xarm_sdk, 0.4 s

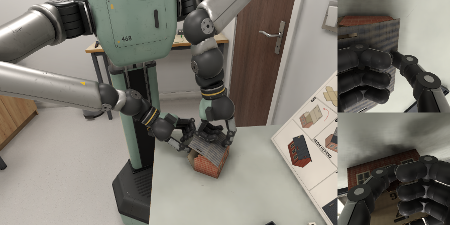R 459 27 35, 43 64 -64, -67 70 25, 0, tips 0 1 145, 23 11 108, 0 11 108, -23 11 108. L 524 90 77, 19 15 -97, 78 58 24, 0, tips 0 3 147, 23 -11 108, 0 -11 108, -23 -11 108. Base. Camera 885 -207 470, -79 30 -54, 40 92 -7
right.set_servo_cartesian([458.9, 26.7, 34.8, 158.8, 46.9, -152.2])
right.set_gripper_position(0)
right.move_thumb(0.0, 0.8, 145.3)
right.move_index(23.0, 11.2, 108.3)
right.move_middle(0.0, 11.5, 108.0)
right.move_ring(-23.0, 11.2, 108.3)
left.set_servo_cartesian([524.1, 89.8, 77.0, 166.4, -0.5, 126.4])
left.set_gripper_position(0)
left.move_thumb(0.0, 2.6, 147.4)
left.move_index(23.0, -11.2, 108.0)
left.move_middle(0.0, -11.2, 107.8)
left.move_ring(-23.0, -11.0, 107.6)
base.move(0.0, 0.0, 0.0)

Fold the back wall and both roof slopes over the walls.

right.set_servo_cartesian([457.2, -9.6, 31.0, 142.4, 39.4, -164.6])
right.set_gripper_position(1)
right.move_thumb(0.0, -0.1, 145.2)
right.move_index(23.0, 11.3, 108.2)
right.move_middle(0.0, 11.4, 107.9)
right.move_ring(-23.0, 11.3, 108.2)
left.set_servo_cartesian([522.8, 88.6, 75.1, 154.2, -0.7, 127.2])
left.move_thumb(0.0, 0.4, 145.4)
left.move_index(23.0, -11.3, 107.9)
left.move_middle(0.0, -11.2, 108.2)
left.move_ring(-23.0, -11.3, 107.9)
